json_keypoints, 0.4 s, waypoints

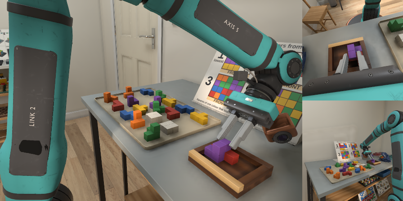R 416 -309 59, -68 19 -71, 26 97 0, 28. Camera -19 -463 321, 68 64 -35, 68 -73 0
{"arm": {"points": [498.3, -331.6, 143.5, 410.2, -332.1, 58.6, 422.5, -286.2, 58.9]}}

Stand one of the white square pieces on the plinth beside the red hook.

{"arm": {"points": [512.9, -310.3, 174.4, 436.8, -323.1, 79.5, 443.3, -276.0, 79.8]}}
